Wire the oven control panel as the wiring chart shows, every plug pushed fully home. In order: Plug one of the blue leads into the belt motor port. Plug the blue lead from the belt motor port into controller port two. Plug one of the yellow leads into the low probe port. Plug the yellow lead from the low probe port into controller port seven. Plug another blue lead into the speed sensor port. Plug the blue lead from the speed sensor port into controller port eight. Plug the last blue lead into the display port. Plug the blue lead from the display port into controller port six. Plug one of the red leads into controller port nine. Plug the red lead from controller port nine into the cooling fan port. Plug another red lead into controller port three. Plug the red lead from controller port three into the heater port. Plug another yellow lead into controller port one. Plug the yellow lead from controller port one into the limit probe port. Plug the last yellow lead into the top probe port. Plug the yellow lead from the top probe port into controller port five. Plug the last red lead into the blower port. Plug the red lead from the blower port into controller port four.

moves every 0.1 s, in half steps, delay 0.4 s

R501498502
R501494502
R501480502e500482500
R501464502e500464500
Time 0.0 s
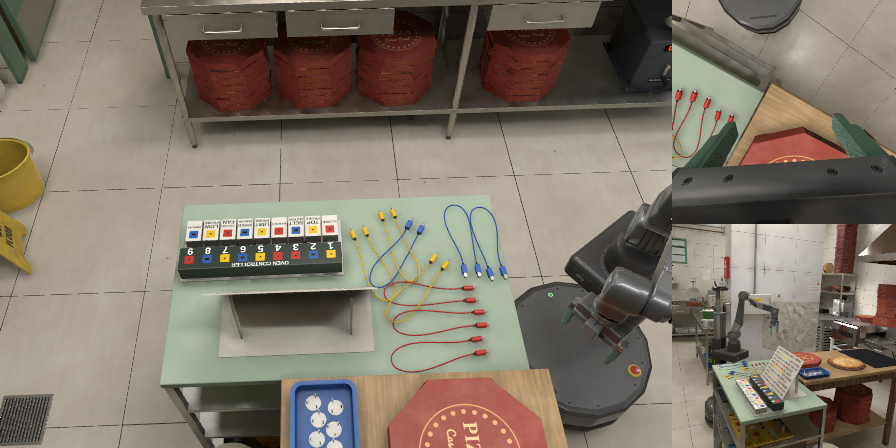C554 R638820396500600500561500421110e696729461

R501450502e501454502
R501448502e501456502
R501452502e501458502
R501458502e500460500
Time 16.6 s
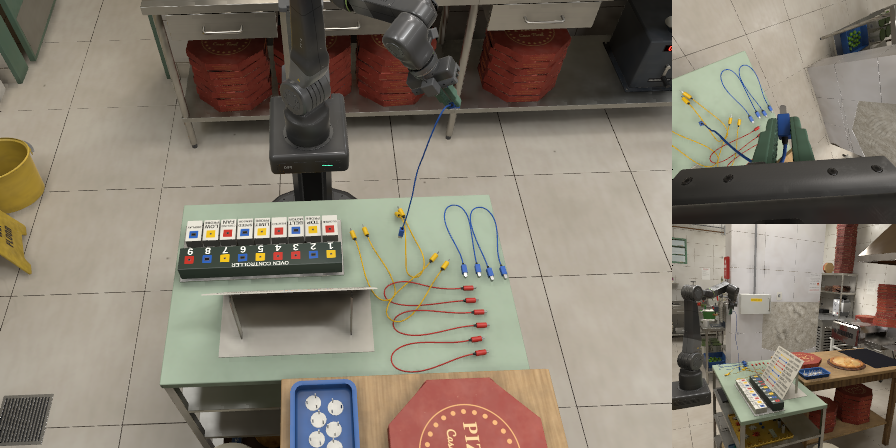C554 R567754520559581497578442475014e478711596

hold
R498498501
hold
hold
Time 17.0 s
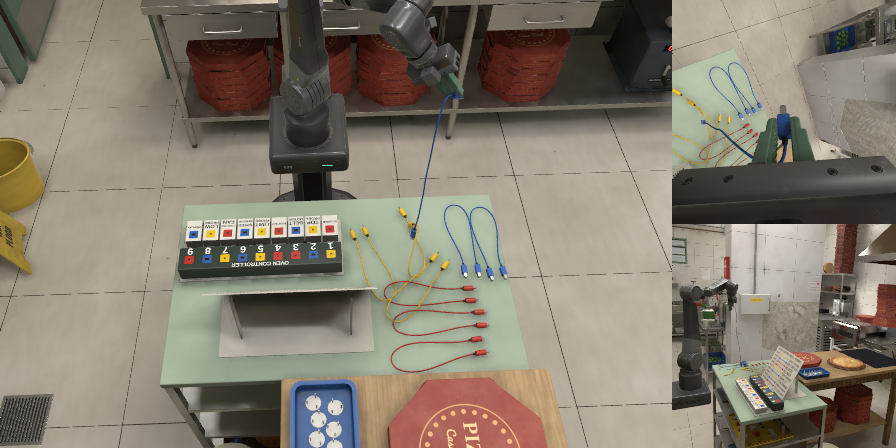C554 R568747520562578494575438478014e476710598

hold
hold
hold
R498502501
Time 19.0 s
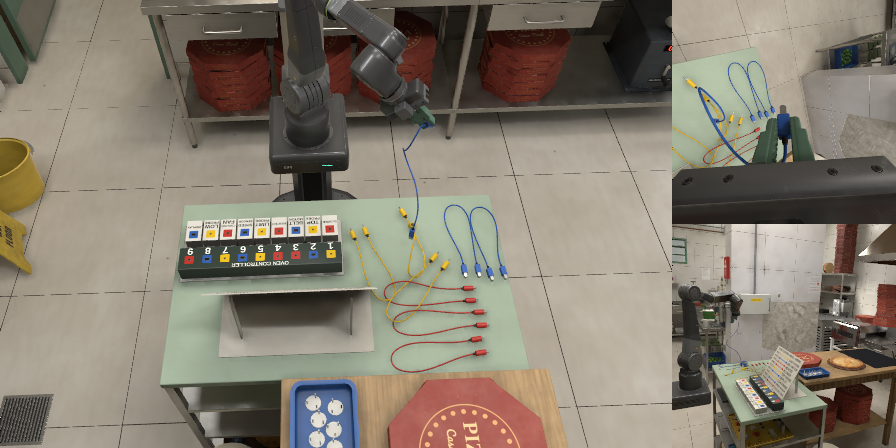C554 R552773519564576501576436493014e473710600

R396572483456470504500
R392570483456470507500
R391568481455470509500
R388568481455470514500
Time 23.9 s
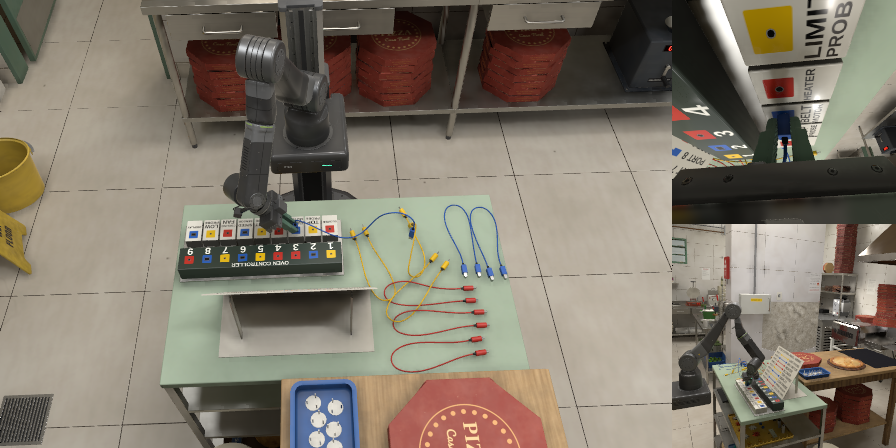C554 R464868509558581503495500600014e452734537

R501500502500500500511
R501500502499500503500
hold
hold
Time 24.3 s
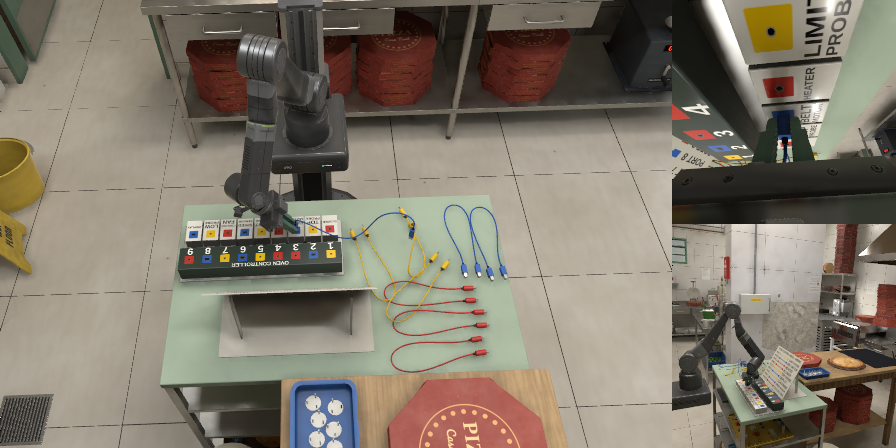C554 R464868509557582503495500600014e452734538

R501498502500500500510
R494486501498502501500
R484470500492504502500
R477450499488506502500
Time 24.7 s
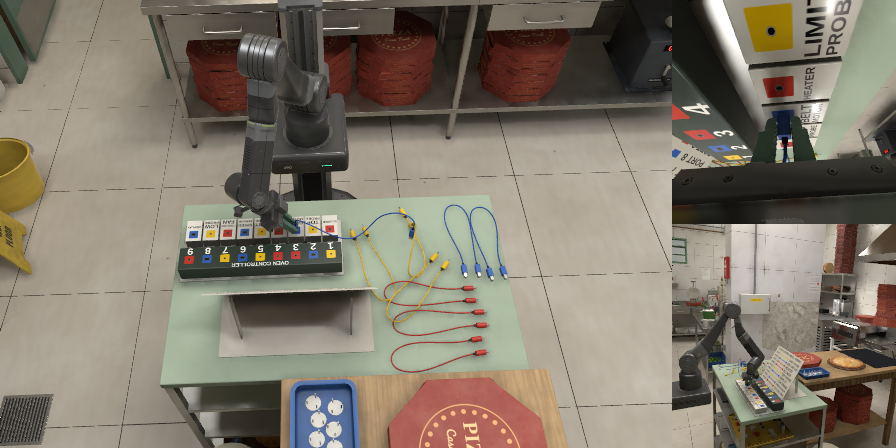C554 R464868509556583503495500600025e453734538

R475434496484508504500
R476416495479508507500
R479400496475506509500
R487386498478502515500
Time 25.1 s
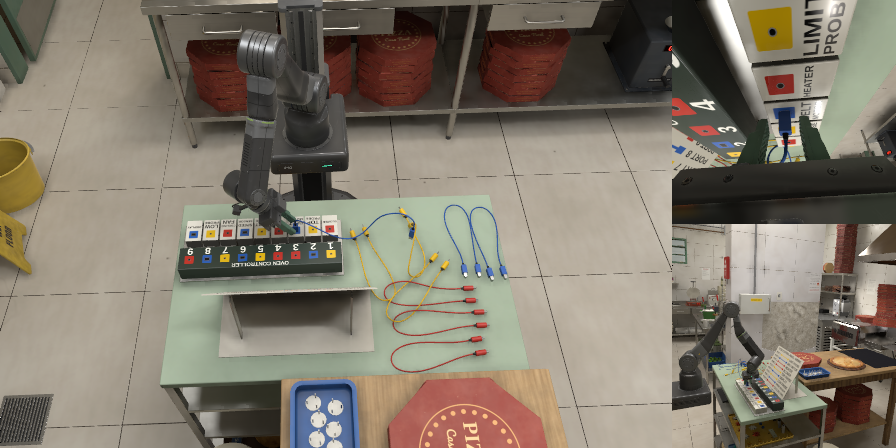C554 R463866508556583500496502600035e452731541

R497380502485500522500
R514378504489502529500
R531382503492502530500
R560400501492500527500
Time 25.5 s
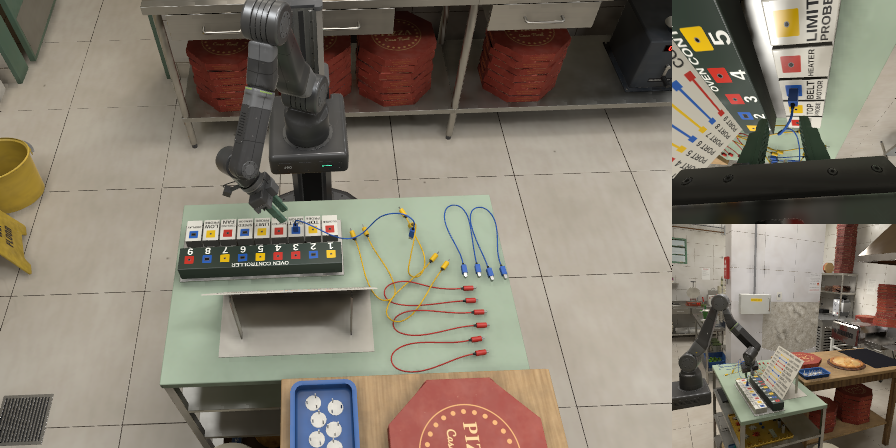C554 R457848507551585485501517598035e456720560

R586424497493498520500
R609456494497498511500
R621486491
R625512489503502494500
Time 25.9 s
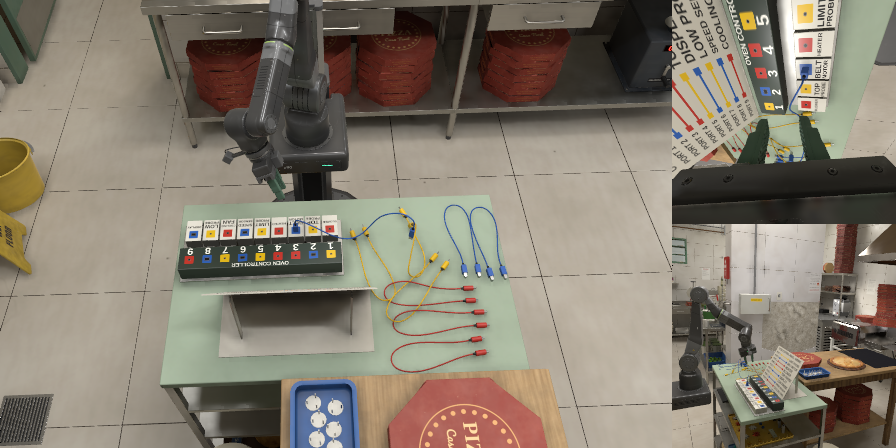C554 R459822508534591476498526597035e468711589

R626528491507504487500
R625538489509508479500
R625546489510512474500
R620554489513516470500
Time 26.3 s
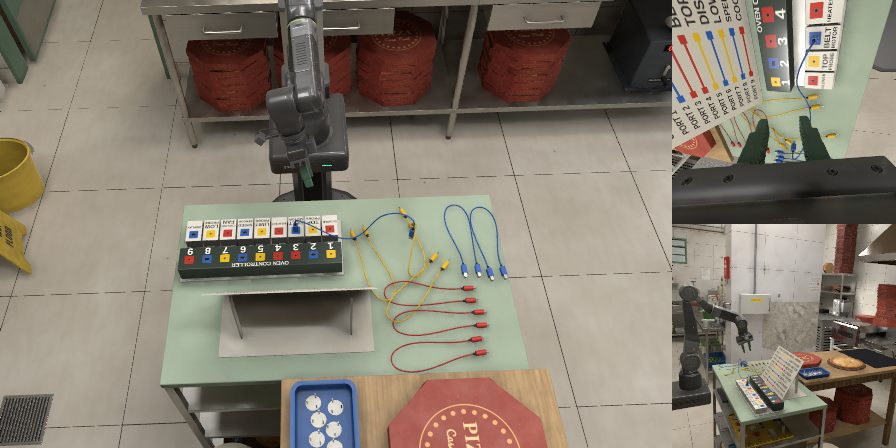C554 R481811506524594474494528596035e471710602

R617562491514518467500
R608566492513518470500
R596570491515518473500
R579570494513510483500
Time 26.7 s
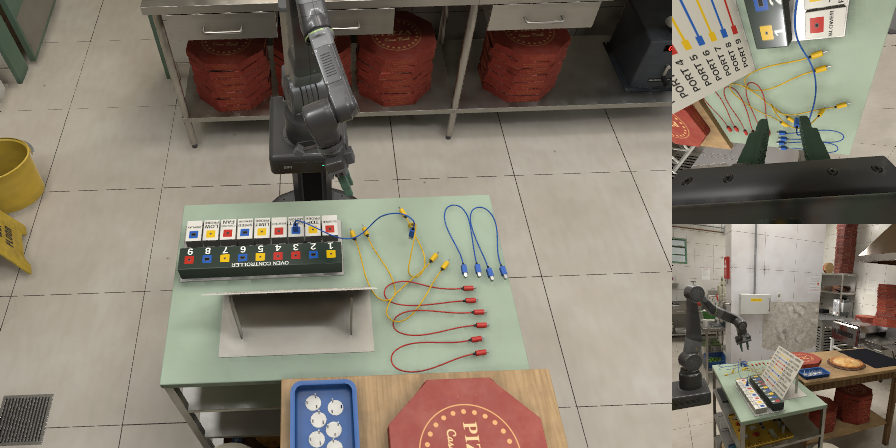C554 R508819504534591477503523597035e475711592

R565570498511498496500
R550568499511492503500
R537562500511494503500
R522552502508496502500
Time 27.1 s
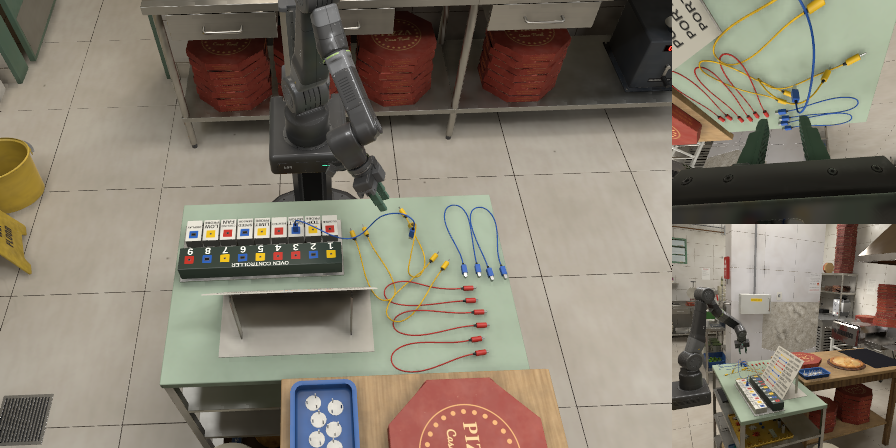C554 R531832501550585480520511597035e485715575

R510540501506498503500
R501524502
R499508503
hold
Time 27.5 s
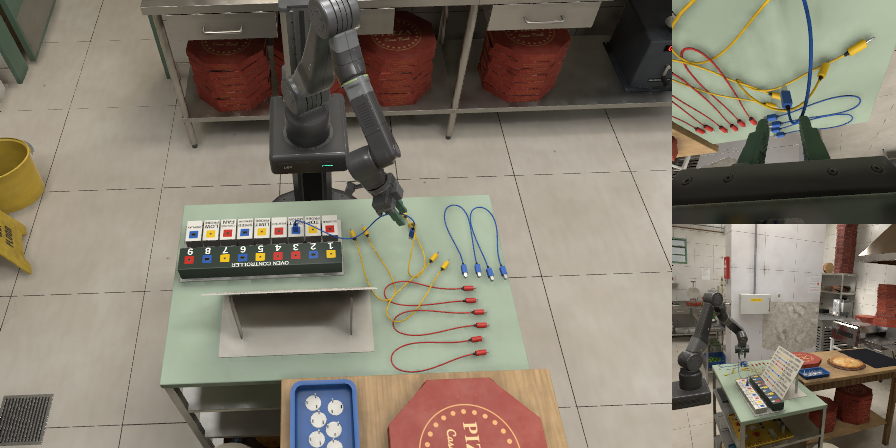C554 R543846501550586489517503599035e496721562

hold
hold
hold
hold
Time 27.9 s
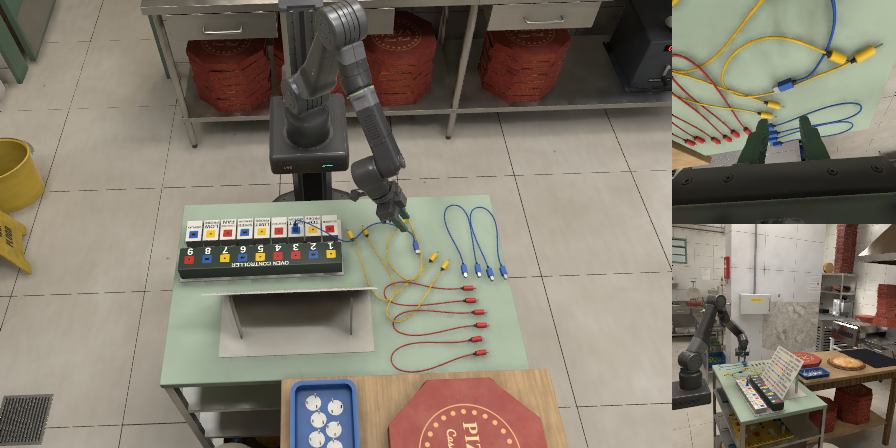C554 R545852501549587492516500599035e499724557

R496498500
hold
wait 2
R505482504492492507490
R514464508484484512500
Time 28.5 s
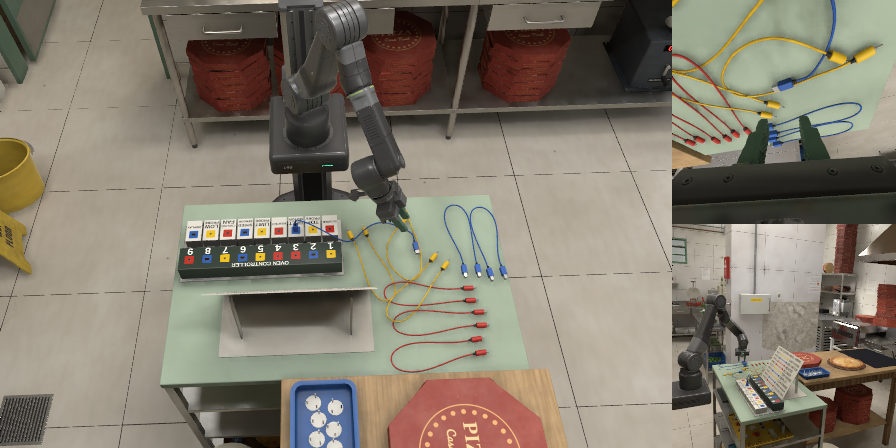C554 R545852501549587492516500599035e499724557

R525456511478476517500
R534458511473470522500
R548462507467464528500
R558466504462460531500
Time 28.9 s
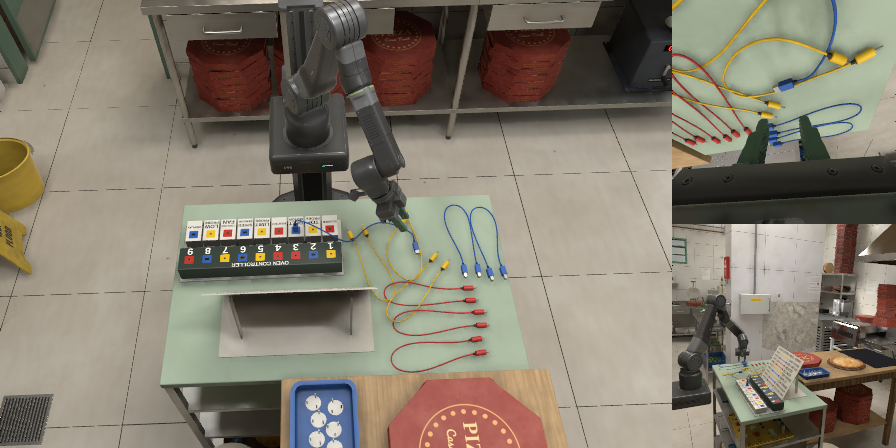C554 R545851501548588491514502599035e499724558

R568472503459456533500
R575480499457452534500
R581490498458450535500
R580498496456448536500
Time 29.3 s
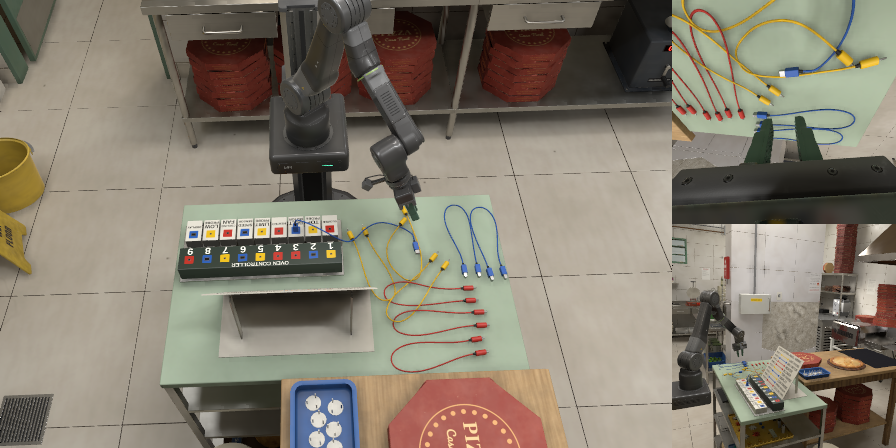C554 R552842502536592483490522597025e502720569

R579508497456448536500
R575520499457446538500
R567532501458448540500
R559540503460448539500
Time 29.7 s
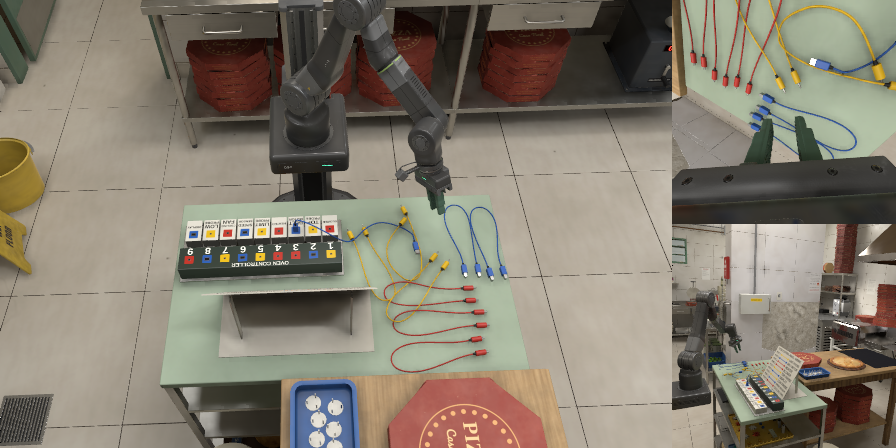C554 R568838502521591465450541577025e512722574

R547544506463452537500
R535546505469456534500
R526546506473460529500
R522542506476464527500
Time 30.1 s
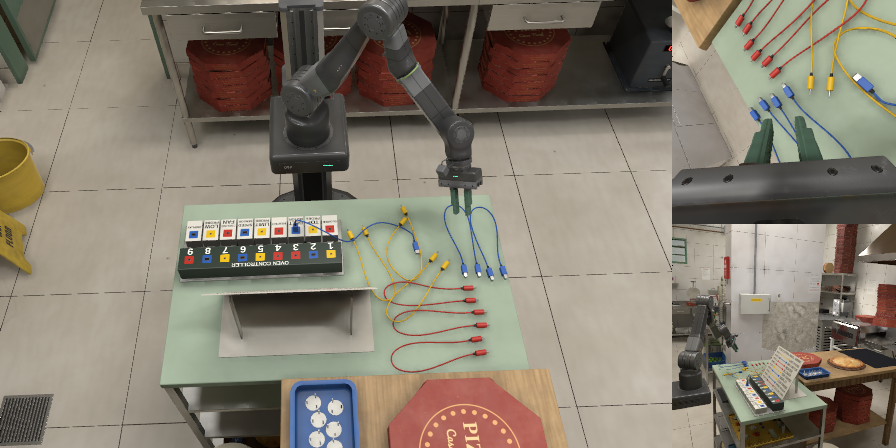C554 R585842502512582444415538537025e526730573

R516540507481472522500
R513534507487478517500
R506520503493488508500
hold
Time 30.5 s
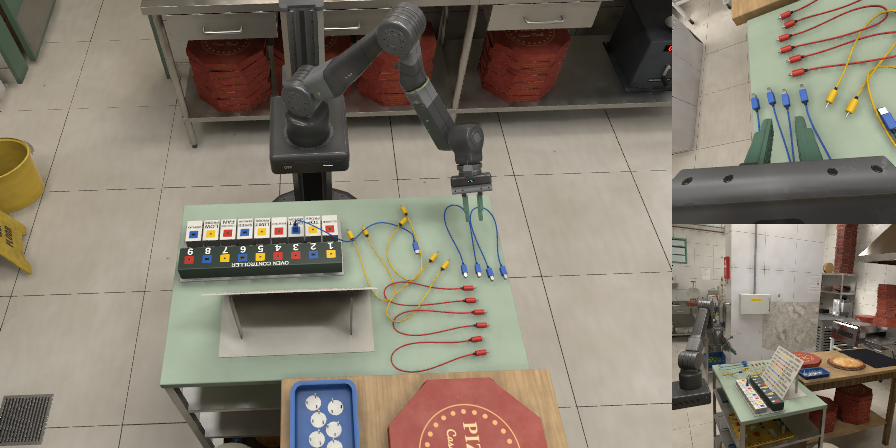C554 R594852503513570430402518499025e537739570

hold
hold
B500499500
B499492499
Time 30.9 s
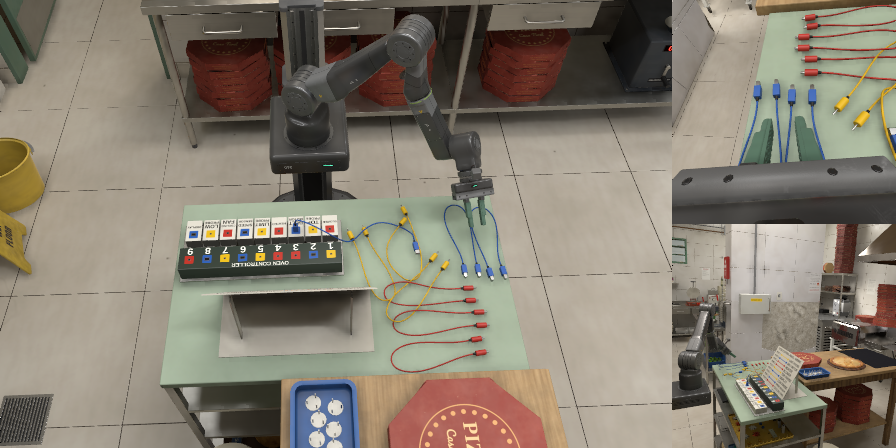C554 R598859504516565426402504482025e543745568

B499478498
B498462497
B497450497
B496444496
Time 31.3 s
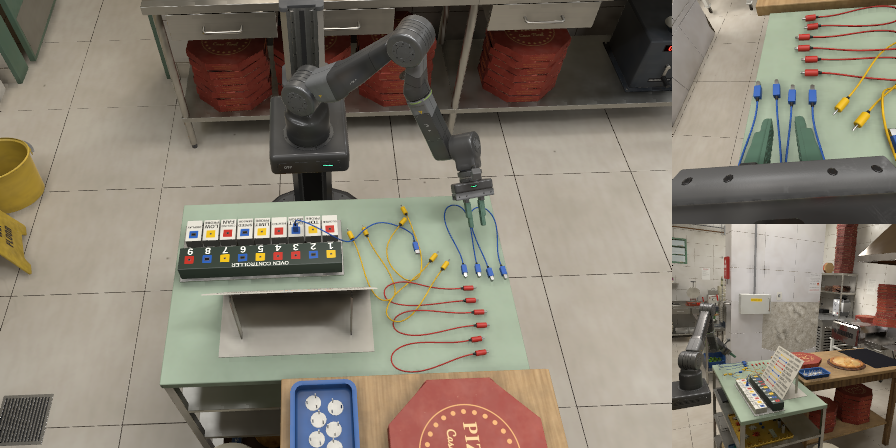C554 R598859504516565426402504482025e542745567

B496443496
B497447496
B497456497
B498469498
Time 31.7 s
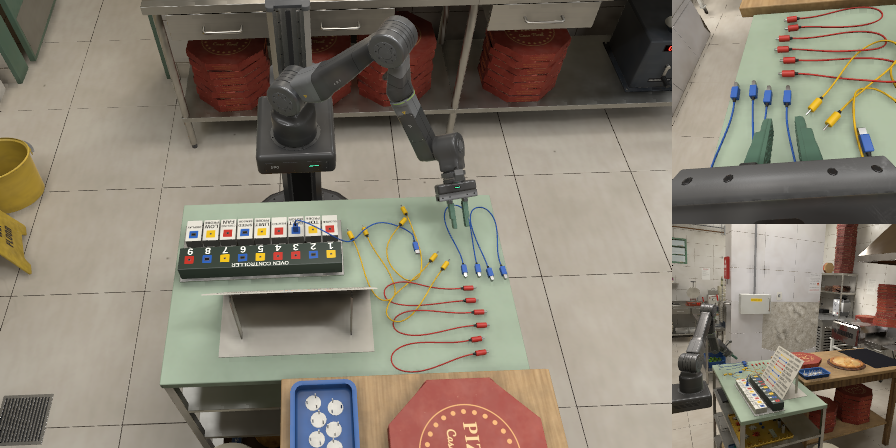C554 R582859503516565425402504483025e527745567

B499484499
hold
hold
hold
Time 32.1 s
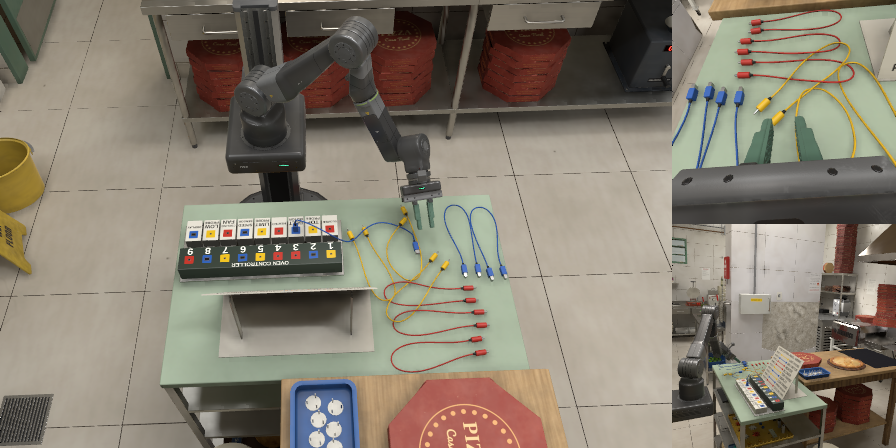C554 R558859502515565425401504484025e505746566

hold
hold
hold
hold
